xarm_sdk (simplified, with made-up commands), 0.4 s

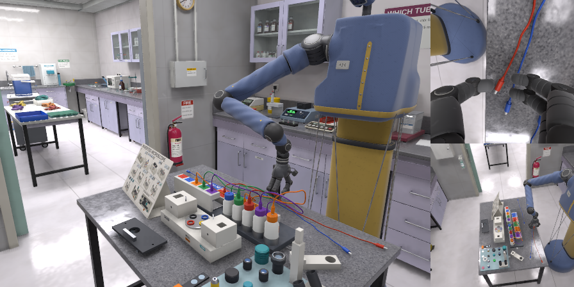R 434 -195 29, 0 0 -100, 99 -11 0, 28, tips 0 -26 159, 15 25 160, -15 24 160. Base. Camera 1669 499 690, -71 -65 -27, -68 74 -1
arm.set_servo_cartesian([433.9, -195.2, 28.8, -179.9, 0.0, 83.8])
arm.set_gripper_position(156)
arm.move_thumb(0.0, -26.1, 158.6)
arm.move_index(15.2, 24.9, 159.9)
arm.move_middle(-15.2, 23.9, 159.6)
base.move(0.0, 0.0, 0.0)

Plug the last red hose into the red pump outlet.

arm.set_servo_cartesian([433.6, -194.7, 2.5, -179.9, -0.1, 83.8])
arm.set_gripper_position(155)
arm.move_thumb(0.0, -26.6, 158.8)
arm.move_index(15.2, 25.4, 160.2)
arm.move_middle(-15.2, 24.0, 159.2)
base.move(0.0, -0.1, 0.0)
